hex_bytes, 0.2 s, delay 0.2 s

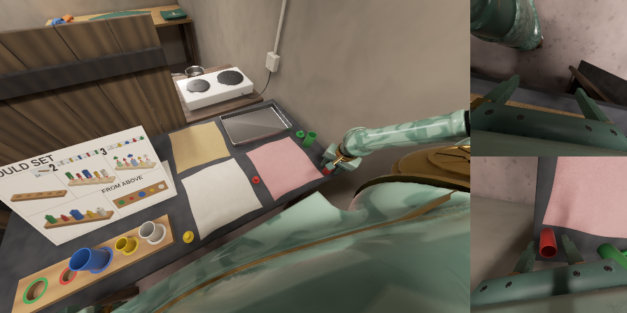R 408 581 346, 10 99 13, -75 -2 66, 49. L -345 561 -118, 0 100 0, -89 0 -46, 110. Base. Head -28 55. Camera 626, 0 82 57, 100 0 0

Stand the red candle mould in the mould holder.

8068018008008008008D4800800800800800800000800800800800800
